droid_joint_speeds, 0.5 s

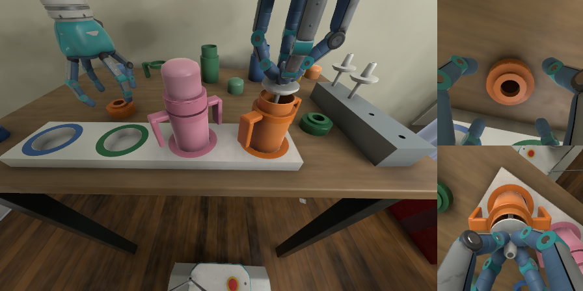R joints 94 40 -79 116 96 -82 14, 355 -73 940, 0 0 -100, 16 99 0, 7, tips 0 -10 122, 10 0 122, 0 11 122, -11 0 122. L joints 74 59 -77 100 -94 78 28, 475 257 853, 0 0 -100, 88 -48 0, 86, tips 0 50 123, 50 0 123, 0 -50 123, -50 0 123. Torso joints 409. Base. Camera 159 3 1003, 70 2 -71, 3 -100 0

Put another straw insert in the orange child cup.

[-0.02, -0.01, -0.02, 0.00, -0.03, 0.02, 0.00, 1.00, 0.000, 0.000, 0.000, 0.000, 0.000, 0.000, 0.000, 0.000, 0.000, 0.000, 0.000, 0.000, 0.00, 0.00, 0.00, 0.00, 0.00, 0.00, 0.00, 0.31, 0.000, 0.000, 0.000, 0.000, 0.000, 0.000, 0.000, 0.000, 0.000, 0.000, 0.000, 0.000, 0.000, 0.000, 0.000, 0.000]
